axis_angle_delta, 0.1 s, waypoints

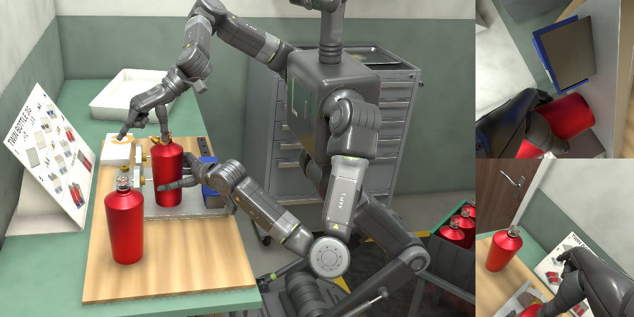R 534 93 248, 20 5 -98, 95 23 21, 71, tips 15 -12 123, 15 104 124, 7 44 75, -10 40 66, -21 39 59. L 475 50 96, 91 -26 -33, 28 96 2, 69, tips 14 -1 125, 21 -86 126, 5 -86 126, -12 -86 122, -27 -103 103. Base. Camera 554 1194 762, -21 -86 -46, -98 21 5

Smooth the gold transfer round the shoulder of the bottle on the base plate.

right position: -0.2 -0.4 0.0; rotation: 0.63 0.06 0.77 0.8; gripper: 7.0; thumb: 0.0 0.0 0.0; index: 0.0 0.2 -0.1; middle: 0.0 0.0 0.0; ring: 0.0 0.0 0.0; little: 0.0 0.0 -0.1
left position: 0.1 0.0 -0.1; rotation: 0.72 0.70 0.00 0.4; gripper: 5.5; thumb: -0.1 -5.2 -0.8; index: -0.1 3.0 -0.5; middle: 0.0 1.8 -0.4; ring: 0.0 1.0 -0.1; little: -0.1 0.0 0.0
base: 0.0 0.0 0.0
